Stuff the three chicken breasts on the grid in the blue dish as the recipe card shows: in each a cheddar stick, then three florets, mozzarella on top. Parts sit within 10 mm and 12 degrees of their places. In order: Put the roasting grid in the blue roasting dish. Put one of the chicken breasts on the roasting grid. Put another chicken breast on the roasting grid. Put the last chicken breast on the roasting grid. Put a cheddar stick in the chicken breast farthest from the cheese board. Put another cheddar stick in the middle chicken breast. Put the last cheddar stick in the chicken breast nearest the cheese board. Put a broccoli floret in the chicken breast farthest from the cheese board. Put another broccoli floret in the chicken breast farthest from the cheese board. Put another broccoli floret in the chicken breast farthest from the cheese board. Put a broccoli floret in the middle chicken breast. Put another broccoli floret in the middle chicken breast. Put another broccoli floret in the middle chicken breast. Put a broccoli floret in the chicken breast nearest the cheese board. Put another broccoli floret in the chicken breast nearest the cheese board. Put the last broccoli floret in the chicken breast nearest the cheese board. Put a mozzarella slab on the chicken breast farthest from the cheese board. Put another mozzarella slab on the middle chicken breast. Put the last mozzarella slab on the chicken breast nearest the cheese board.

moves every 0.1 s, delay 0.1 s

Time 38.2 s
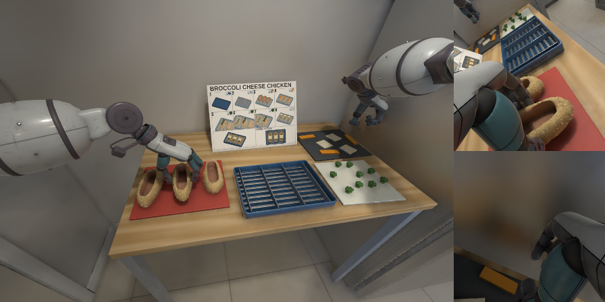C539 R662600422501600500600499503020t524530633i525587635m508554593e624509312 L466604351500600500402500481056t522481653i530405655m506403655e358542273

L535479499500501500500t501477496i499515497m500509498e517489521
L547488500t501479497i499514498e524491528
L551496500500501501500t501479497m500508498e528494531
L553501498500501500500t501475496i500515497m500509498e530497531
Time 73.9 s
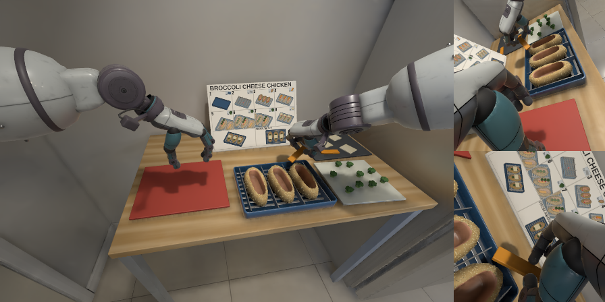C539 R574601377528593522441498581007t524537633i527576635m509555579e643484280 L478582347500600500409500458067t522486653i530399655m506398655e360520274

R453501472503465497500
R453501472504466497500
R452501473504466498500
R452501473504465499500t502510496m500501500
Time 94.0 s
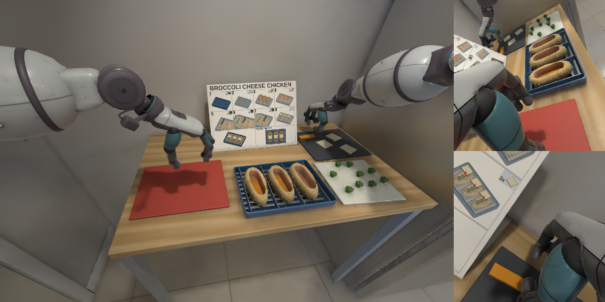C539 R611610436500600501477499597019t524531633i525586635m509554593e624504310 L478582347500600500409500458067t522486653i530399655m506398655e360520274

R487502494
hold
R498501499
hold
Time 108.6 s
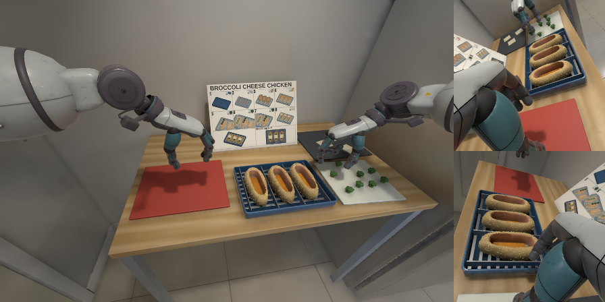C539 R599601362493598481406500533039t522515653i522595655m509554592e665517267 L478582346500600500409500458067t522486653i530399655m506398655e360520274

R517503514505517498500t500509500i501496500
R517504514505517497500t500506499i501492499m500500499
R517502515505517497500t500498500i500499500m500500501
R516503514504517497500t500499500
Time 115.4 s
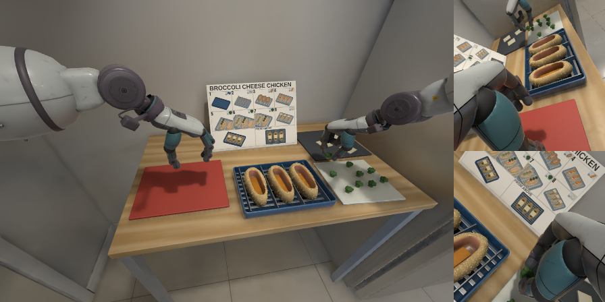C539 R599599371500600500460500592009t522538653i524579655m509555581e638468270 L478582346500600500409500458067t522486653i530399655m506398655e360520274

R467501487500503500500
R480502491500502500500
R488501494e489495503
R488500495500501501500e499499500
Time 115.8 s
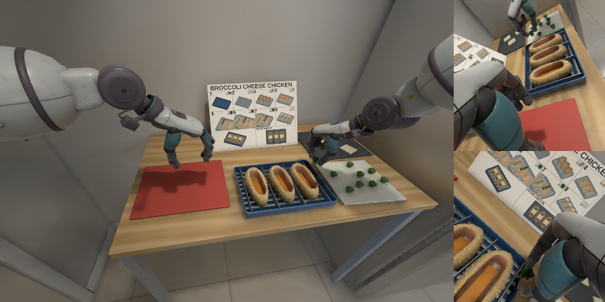C539 R586599366500600500465500593009t522538653i524579655m509555581e618455277 L478582346500600500409500458067t522486653i530399655m506398655e361520274

R488500495e502500499
R487500495500501500500e501500499
R486501494500502500500e500500500
R483500493500502500500e499499500
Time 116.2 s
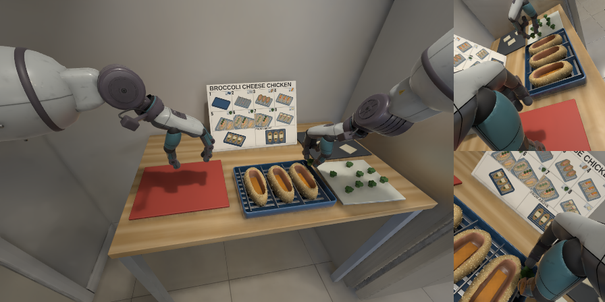C539 R579600363500600500466500594009t522538653i524579655m509555581e617455277 L478582346500600500409500458067t522486653i530399655m506398655e360520274

R473500489500503500500e498500501
R462501484500504500500e497501504
R455501481500505500500e496502507
R451500480500505500500e496504510
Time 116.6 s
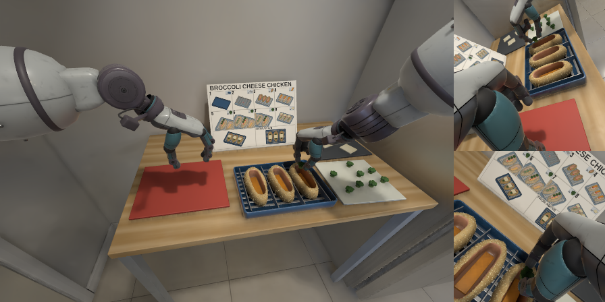C539 R568600359500600500470500596009t522538653i524579655m509555581e616454278 L478582346500600500409500458067t522486653i530399655m506398655e360520274

R449502479499505500500e500511513
R449501479500505500500e506518517
R454502480500505501500e509523519
R459500483500504501500e509525520
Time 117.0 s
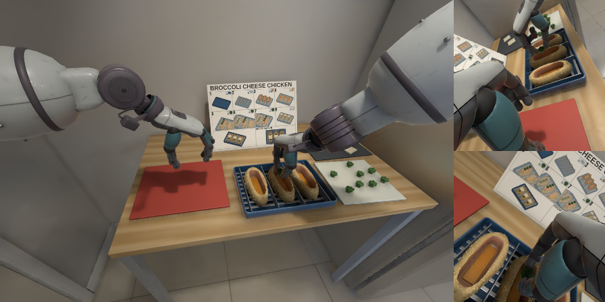C539 R547600350501600500478500598009t522538653i524579655m509555581e615458284 L478582346500600500409500458067t522486653i530399655m506398655e360520274

R467501486500503501500e507524519
R476500491500502501500e506520515
R487501495e505514509
R495500498e503507503
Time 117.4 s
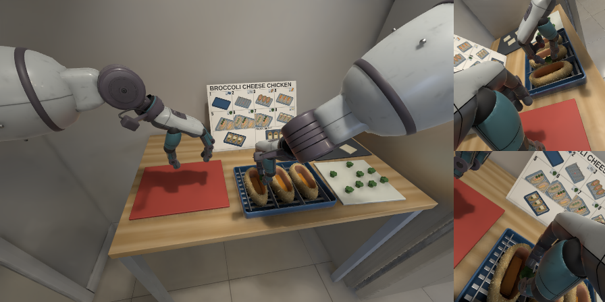C539 R533600345500600500483500599009t522538653i524579655m509555581e618467291 L478582347500600500409500458067t522486653i530399655m506398655e360520274

R500500500500500500500e502503500
hold
R500500500
hold
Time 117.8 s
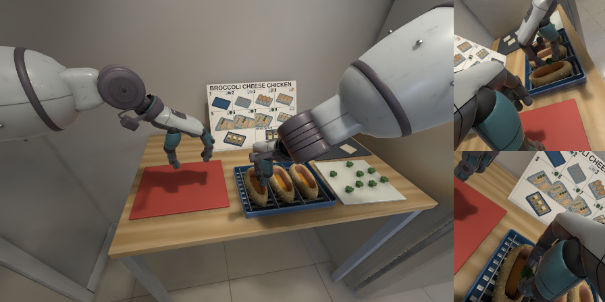C539 R532600344500600500483500599009t522538653i524579655m509555581e619469292 L478582346500600500409500458067t522486653i530399655m506398655e360520274

R500500500
R500502501e504505502
R499508503500501500500e509517508
R499515504e513528513
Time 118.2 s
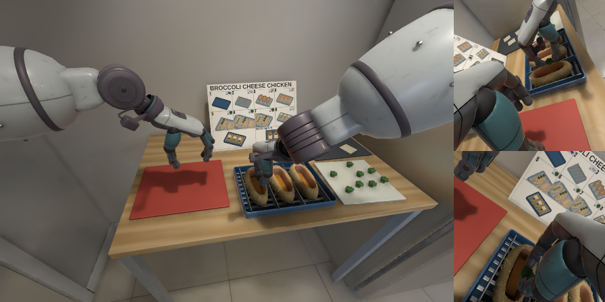C539 R532601344500600500483500599009t522538653i524579655m509555581e619470293 L478582347500600500409500458067t522486653i530399655m506398655e360520274

R500519503e516534514
R500519501e516534512
R500516499e513528509
R500511499e509520506
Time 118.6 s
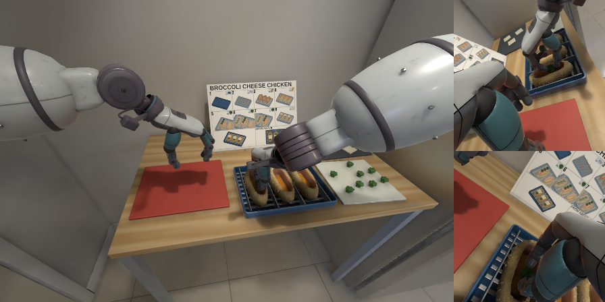C539 R532608345500600500484501599009t522538653i524579655m509555581e625482298 L478582346500600500409500458067t522486653i530399655m506398655e360520274

hold
hold
hold
hold
R500501500e504504500
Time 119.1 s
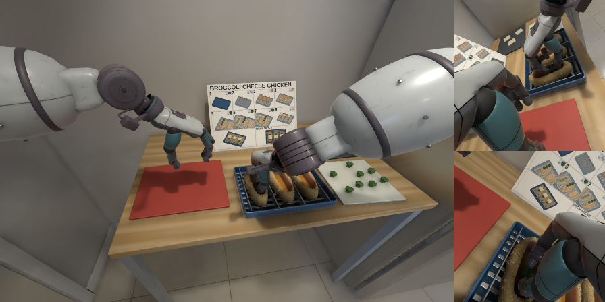C539 R531610345500600500484500599009t522538653i524579655m509555581e627487299 L478582346500600500409500458067t522486653i530399655m506398655e360520274

R500502500e506510501
R500503500e508513501
R500504500e508513501
R500504500e504510502
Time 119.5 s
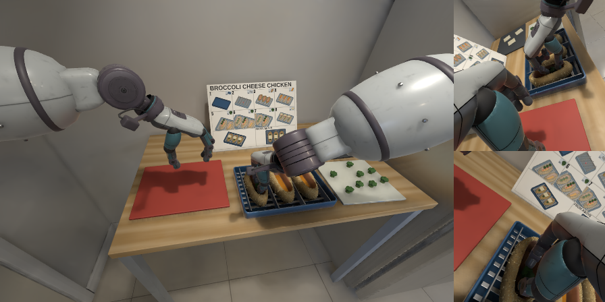C539 R531611345500600500484500599009t522538653i524579655m509555581e629490300 L478582346500600500409500458067t522486653i530399655m506398655e360520274

R500502500
R500500500
hold
hold
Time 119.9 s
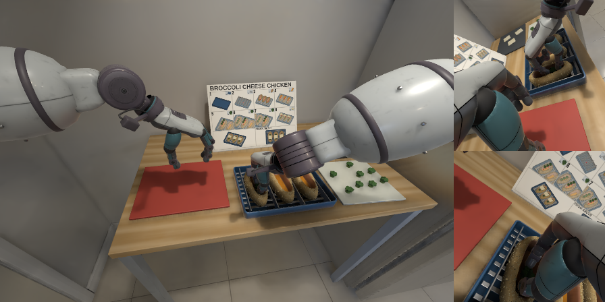C539 R531612345500600500484500599009t522538653i524578655m509555581e630493300 L478582347500600500409500458067t522486653i530399655m506398655e360520274

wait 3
R500499500
R500498500
hold
hold
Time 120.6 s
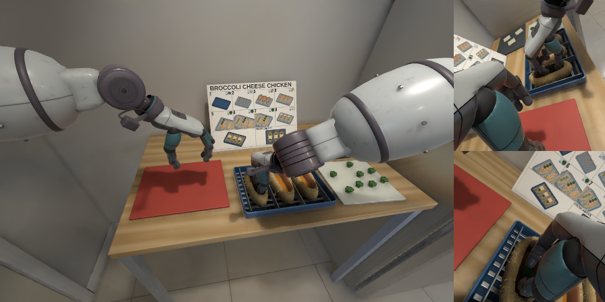C539 R531611345500600500484500599009t522538653i524578655m509555581e630493300 L478582347500600500409500458067t522486653i530399655m506398655e360520274

hold
R500500502496500499500t501503499i500497499e498498500
R500499504492500499500t500499500i500499500e497498500
R499497504490500499500i500501500e498499500
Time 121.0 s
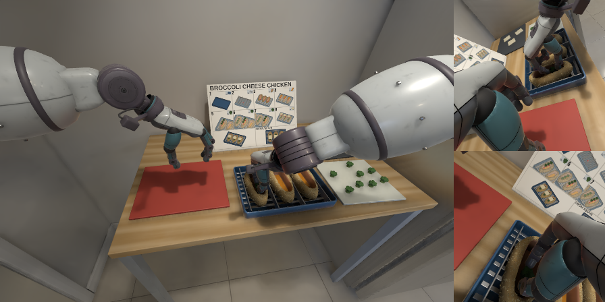C539 R531611345501600498484502599009t522537653i524579655m509555581e630492300 L478582346500600500409500458067t522486653i530399655m506398655e360520274

R499496502489500498500i500501500e496496501
R500497500485500497500t500499500i500501500e495498503
R500496499483500497500i500501500e495502505
R500496497483500498500t500498500i500502500e495502505
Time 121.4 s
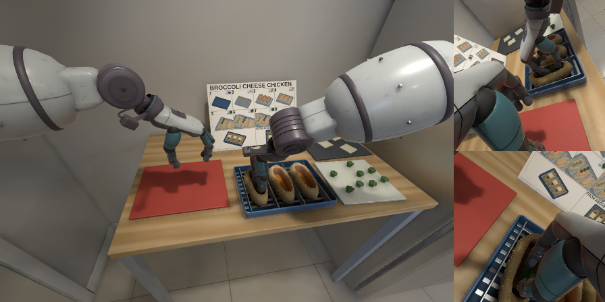C539 R532609345504597478485523596011t522536653i524580655m509555581e629491300 L478581346500600500409500458067t522486653i530399655m506398655e360520274

R501498495484500498500e493499505
R501499494488500498500m500499504e494499504
R500498494492500499500m500500507
R500496497496500499500m500499509
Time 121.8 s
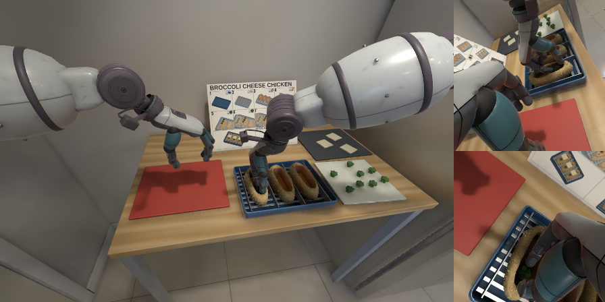C539 R532608342506591459486542590013t522534653i524582655m509554583e626491302 L478582346500600500409500458067t522486653i530399655m506398655e360520274

R500493500m500500507
R500486502i499500500m500499504
R503479502m500500503
R517476505503500501500
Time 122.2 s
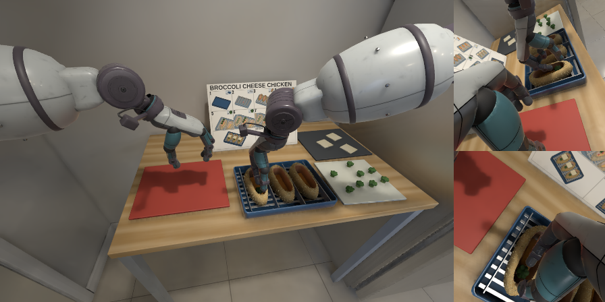C539 R532604342507590457486544589013t522534653i523582655m509554591e626490301 L478581346500600500409500458067t522486653i530399655m506398655e360520274

R534479509506500501500
R547488512508500501500
R552496513508500501500
R553500515508501501500e541517463
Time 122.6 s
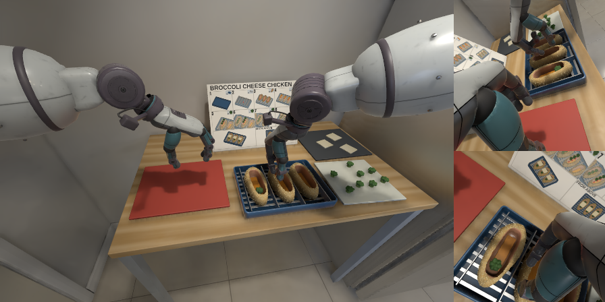C539 R544597346506593464485537592013t522534653i523582655m509554593e638490291 L478581346500600500409500458067t522486653i530399655m506398655e360520274

R553500516509501501500e539521462
R552500515509500501500
R553501514509500501500
R554502514509500501500
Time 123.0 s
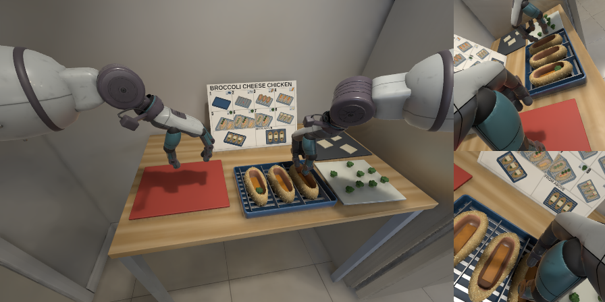C539 R569597353503597477485523596013t522534653i523582655m509554593e655499274 L478582346500600500409500458067t522486653i530399655m506398655e360520274

R554502515509500501500
R553504515509500501500
R551506514508501500500
R547510512508501500500
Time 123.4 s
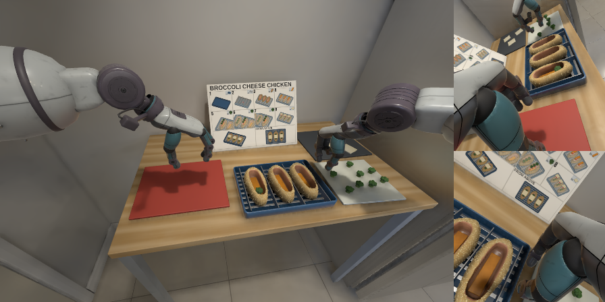C539 R591599360501599490485510598013t522534653i523582655m509554593e669516257 L478582346500600500409500458067t522486653i530399655m506398655e360520274

R541512511507500500500
R530513508506500500500
R520510506504500500500
R510507503502500500500
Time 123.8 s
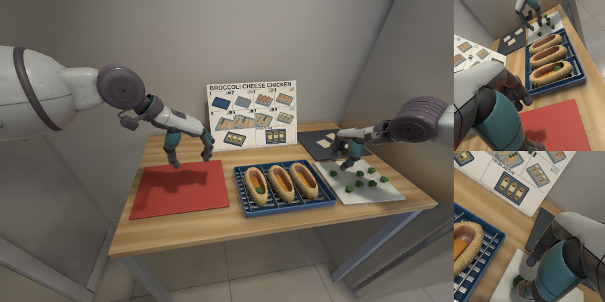C539 R606603364500600499485501599013t522534653i523582655m509554593e674533245 L478582346500600500409500458067t522486653i530399655m506398655e360520274

hold
hold
hold
R499508501t500499500i500501500
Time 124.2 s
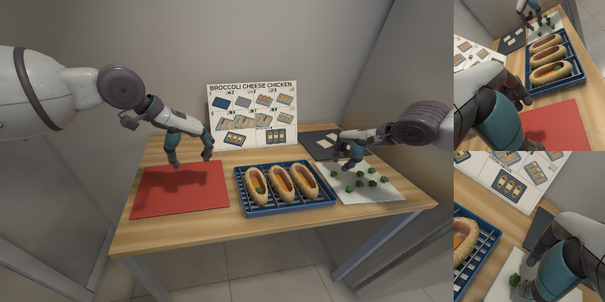C539 R608604365500600500485500599013t522534653i523582655m509554593e675536243 L478582346500600500409500458067t522486653i530399655m506398655e360520274

R498517502t500495500i500504500
R498524501t499494500i499506500
R499524501t500495500
R500522500
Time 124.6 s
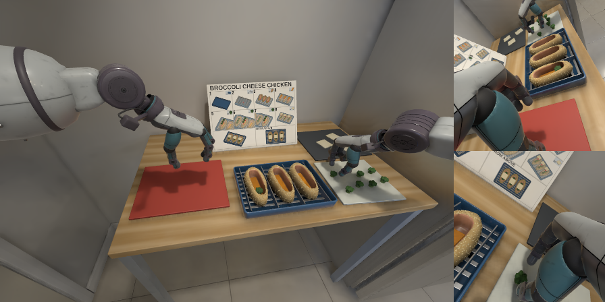C539 R607612365500600500485500599020t521529653i522587655m509554593e674534245 L478582346500600500409500458067t522486653i530399655m506398655e360520274

R500515500
R500508500
hold
hold
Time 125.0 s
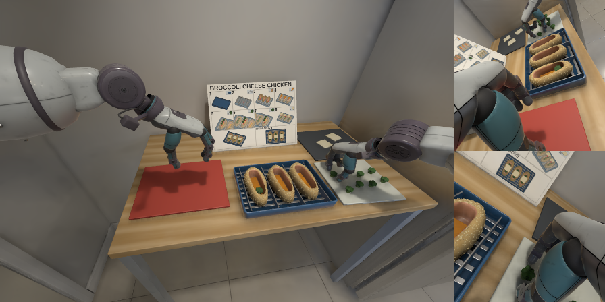C539 R607617365500600500485500599022t521528653i522588655m509554593e674532248 L478582346500600500409500458067t522486653i530399655m506398655e360520274

hold
Rt500506500i501495500
Rt500507500i501493500
Ri501493500
R500499500t500505500i501493500
Rt500504500i501494500
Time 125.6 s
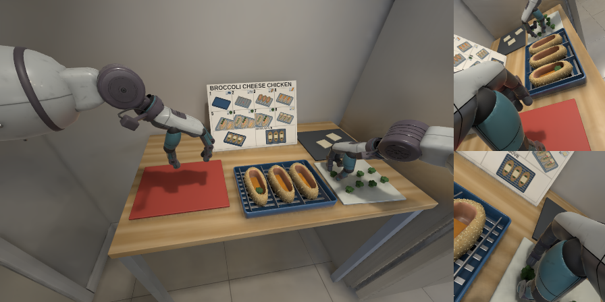C539 R607617365500600500485500599013t522534653i523582655m509554593e674532247 L478582346500600500409500458067t522486653i530399655m506398655e360520274

R500499500501501500500t500504500i501494500
Rt500502499i500497499
R500500500500500500500t501506498i501494498m500500497
Rm500499496
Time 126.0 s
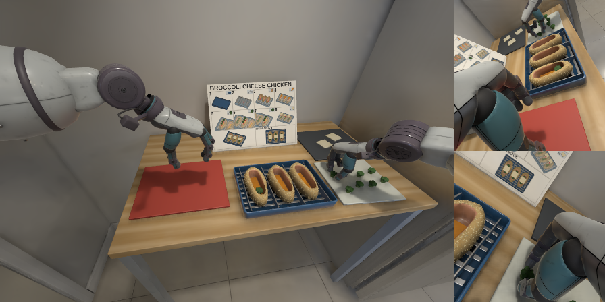C539 R607617365500600501486499599010t521536654i524578655m509554593e674533247 L478582346500600500409500458067t522486653i530399655m506398655e360520274

R500498500t501508498i501493498
R500492500m500500496
R500483499m500500496
R499473499t501506499m500500496
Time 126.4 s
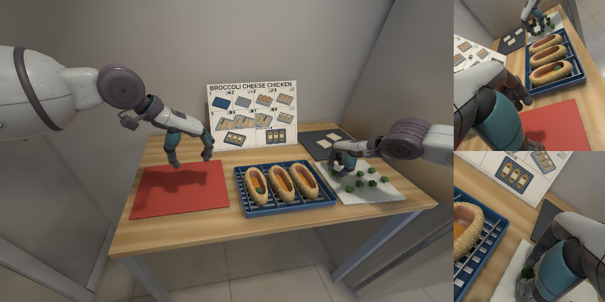C539 R607615365500600500486500599008t521537653i524578655m509554588e674533247 L478582346500600500409500458067t522486653i530399655m506398655e360520274

R495466499m500500496
R480466497e498490506
R464472494e495477514
R453484493t501507499m500501498e490465524
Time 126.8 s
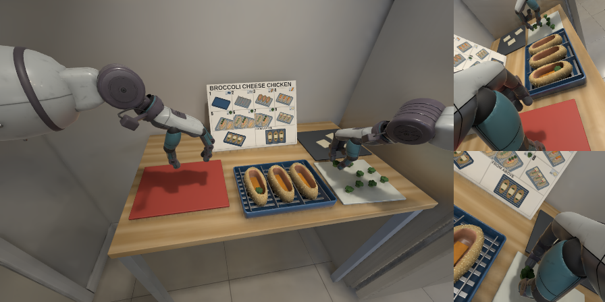C539 R602601365500600501486499599009t521536653i524577655m509554583e674533245 L478582346500600500409500458067t522486653i530399655m506398655e360520274

R448493492e486461530
R447499491
R448500491500499500500
R448501492
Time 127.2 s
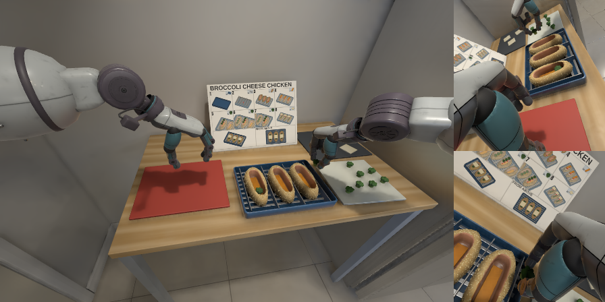C539 R581599361500600500486500599009t521536654i524577655m509555582e669518257 L478582346500600500409500458067t522486653i530399655m506398655e360520274

R447501492
R447501491
R447500491
R448500491
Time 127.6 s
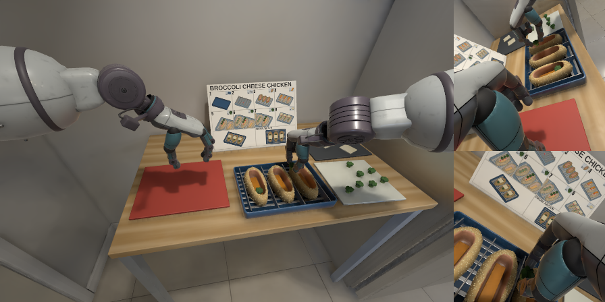C539 R561599358501600500485500599009t521536654i524577655m509555582e657504274 L478582346500600500409500458067t522486653i530399655m506398655e360520274

R449501491500499501500e464484537
R453501492e467489533
R459501493
R468500495
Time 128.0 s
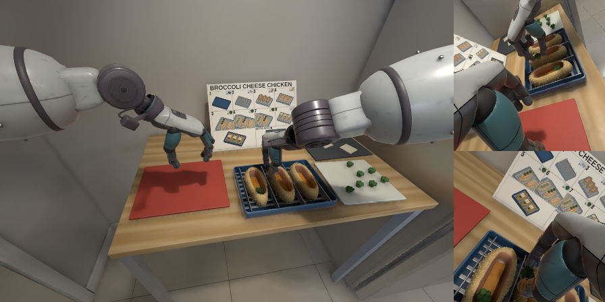C539 R540599354500600500485500599009t521536654i524577655m509555582e642495290 L478582346500600500409500458067t522486653i530399655m506398655e360520274

R478500496
R489500498
hold
hold
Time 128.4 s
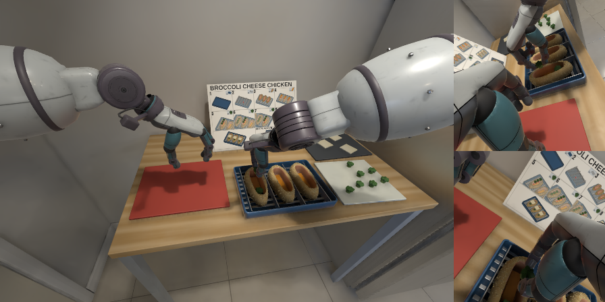C539 R530599353500600500484500599009t521536654i524577655m509555582e634492297 L478582346500600500409500458067t522486653i530399655m506398655e360520274

R501500500
R500501500
R500508500
R500516500500499500500
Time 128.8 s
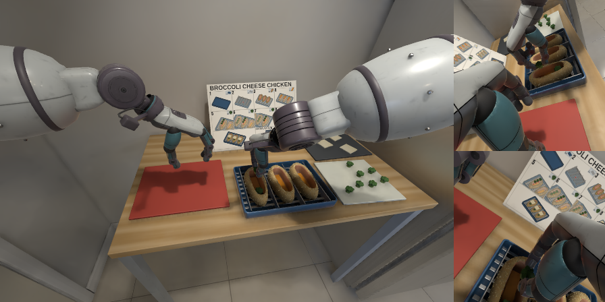C539 R530600353500600500484500599009t521536654i524577655m509555582e634493297 L478582346500600500409500458067t522486653i530399655m506398655e360520274

R501521500
R501522500
R501519500
R500514499
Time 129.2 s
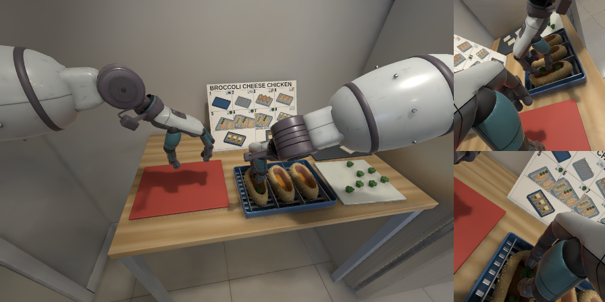C539 R530608352500600500483500599009t521536654i524577655m509555582e633497300 L478582346500600500409500458067t522486653i530399655m506398655e360520274

R500507499t502507498i500494499m500501499
hold
hold
hold
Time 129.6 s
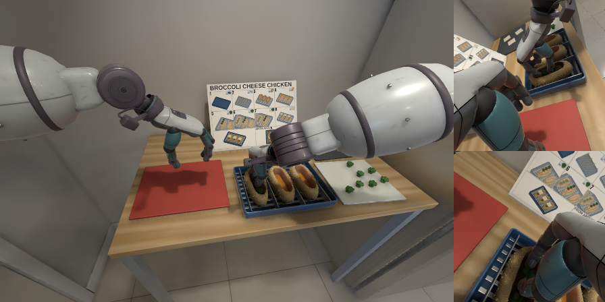C539 R530611352500600500483500599009t522537653i523578655m509555581e632499301 L478582346500600500409500458067t522486653i530399655m506398655e360520274

R500499499503500500500t501503499i501496499
R501498498507500501500t499500500i500499500
R501498498510500502500t500499500i500501500
R501498499512500502500
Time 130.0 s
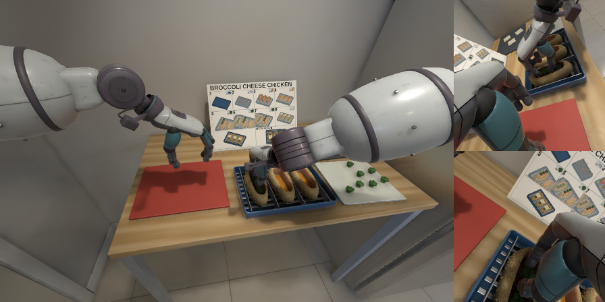C539 R530610352499600507484493598011t522536653i523579656m509556581e634500301 L478582346500600500409500458067t522486653i530399655m506398655e360520274

R500498499515500503500t500499500i500501500
R500497501517500503500t500499500i500501500
R499498502517500503500t500497500i499503500
R498498504516500503500
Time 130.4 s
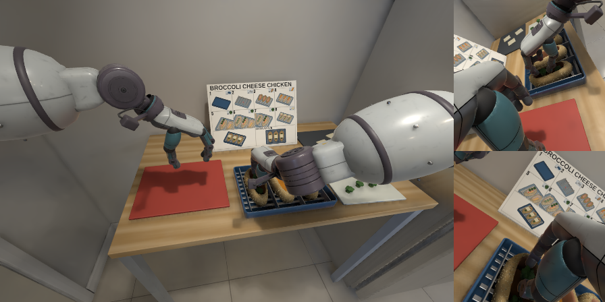C539 R530609353496597525484475595012t522535653i523580656m509556581e638508300 L478582346500600500409500458067t522486653i530399655m506398655e360520274

R499499505513500502500t500499500m500500502
R499499505508500501500t500501500i500501499m500499506
R499498503504500501500i500500499m500501506
R500494500m499499508
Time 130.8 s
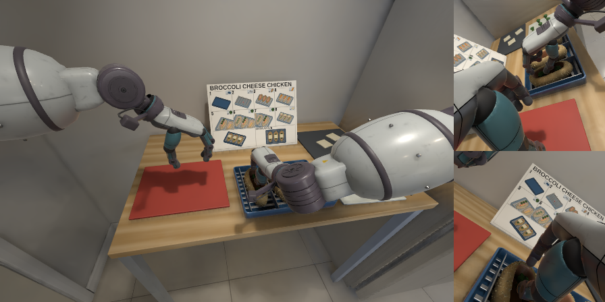C539 R530608356493590542485457589015t522533653i523583655m509555584e638514301 L478582346500600500409500458067t522486653i530399655m506398655e360520274

R501485498m499499506
R504477499i500499500m500499505
R520476498497500499500
R538481497493500498500m500500502
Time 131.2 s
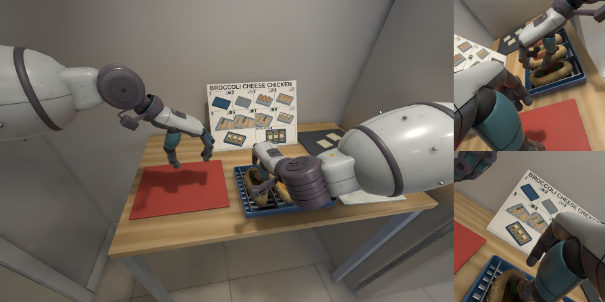C539 R531601355493590543485457589014t522534653i523582655m509554591e641512299 L478582346500600500409500458067t522486653i530399655m506398655e360520274

R551488495491500499500
R556495494491500499500
R557499494491501499500
R556500495491501498500
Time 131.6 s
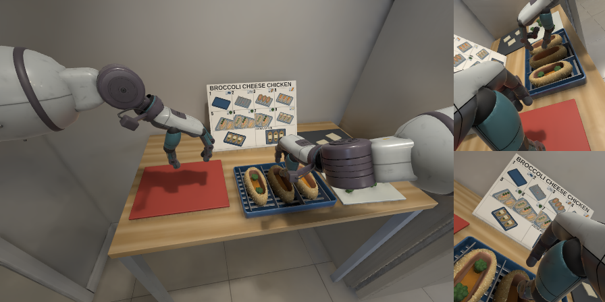C539 R552597353495595532484468593013t522534653i523582655m508554593e658512276 L478582346500600500409500458067t522486653i530399655m506398655e360520274

R555501495491501498500
R554501495492501499500
R555501494491500499500
R556501494491500498500e513570448
